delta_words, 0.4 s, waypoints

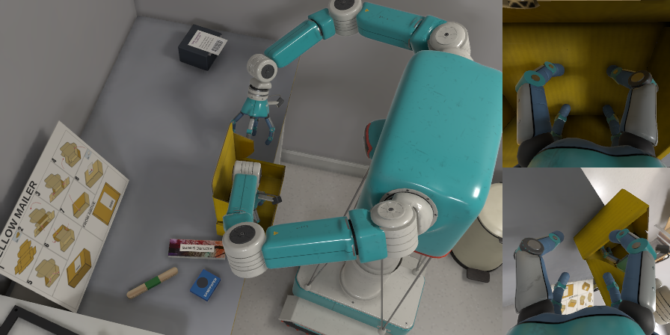R 23 1380 932, -13 81 -56, -18 -58 -79, 86, tips 0 -49 123, 50 0 123, 0 50 123, -50 0 123. L 9 1469 734, 0 100 1, 52 1 -85, 80, tips 0 46 123, 48 0 123, 0 -47 123, -49 0 123. Base. Camera 2283, 1 86 51, 100 -2 0

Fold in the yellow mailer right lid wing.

R left 1 away 1 tipaway 0 open 1t500500500i500500500m500500500r499500500 L right 1 down 10 near 4 tipnear 1 close 1t500502501i495500502m500502501r504500502 B500500500
